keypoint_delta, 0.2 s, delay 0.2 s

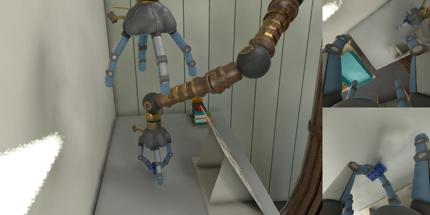R -54 716 1155, 0 100 -1, 99 0 13, 25, tips 0 -22 178, 135 0 167, 1 22 178, -134 0 167. L -33 218 781, 0 100 0, -29 0 96, 195, tips 0 110 179, 110 0 179, 0 -110 179, -110 0 179. Camera 769, -2 37 93, 100 5 0

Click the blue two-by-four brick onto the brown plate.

R517465556514501503486501499t500520489i488500507m500471482r514500508
